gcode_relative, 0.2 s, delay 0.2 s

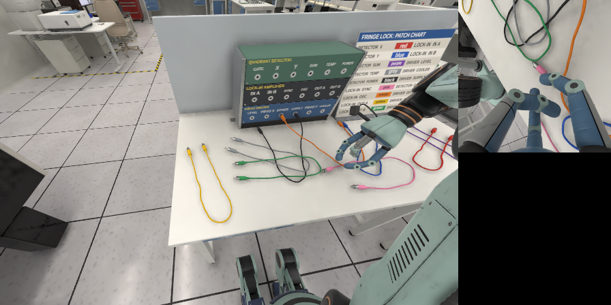R 327 -186 915, -13 59 -80, 18 -78 -60, 26, tips 0 29 108, 15 9 147, -15 9 147. Base. Head -9 49. Camera 96 198 1276, 65 -10 -75, -15 -99 0

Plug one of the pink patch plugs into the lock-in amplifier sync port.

G91 G1 X1.8 Y9.3 Z-16.8 A-2.7 B-0.4 C-0.9 S26.4
